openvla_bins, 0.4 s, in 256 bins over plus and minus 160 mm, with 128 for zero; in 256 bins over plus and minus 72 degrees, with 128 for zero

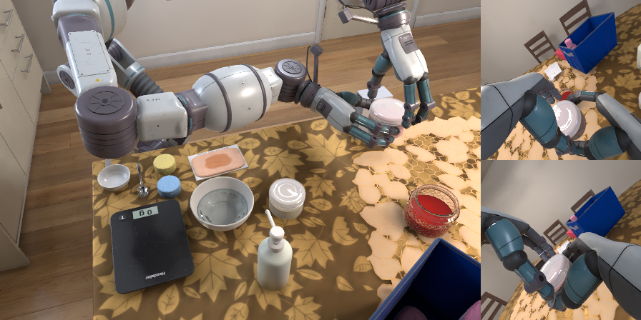R 337 -93 894, 97 18 17, -1 69 -72, 77, tips 21 8 153, 30 104 154, 5 105 154. L 342 -125 866, 3 69 72, -47 -62 62, 97, tips 21 1 153, 30 -117 155, 6 -117 154. Camera 768, -1 -71 -71

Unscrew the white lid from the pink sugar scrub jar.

128 128 128 128 128 128 134 129 128 128 127 129 129 129 128 129 128 129 130 128 155 155 187 128 124 128 128 132 128 128 133 128
